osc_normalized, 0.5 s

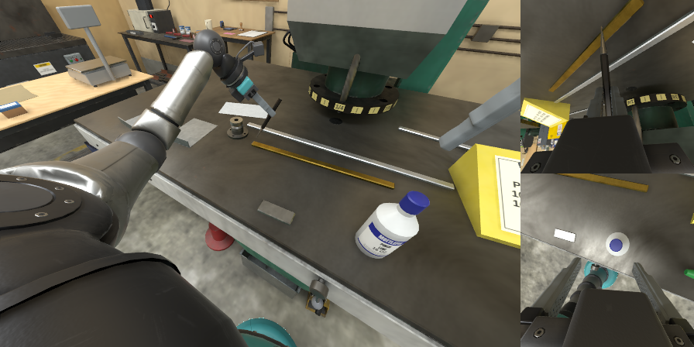R 352 -96 315, 16 21 -96, 25 -95 -17, 80. L 539 297 172, 52 -41 -75, 62 79 0, 11. Camera 78 43 446, 58 37 -72, 53 -85 0

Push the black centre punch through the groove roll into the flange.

[0.000, 0.000, 0.000, 0.000, 0.000, 0.000, -1.00, 0.066, 0.624, 0.134, -0.311, -0.541, 0.436, 1.00]
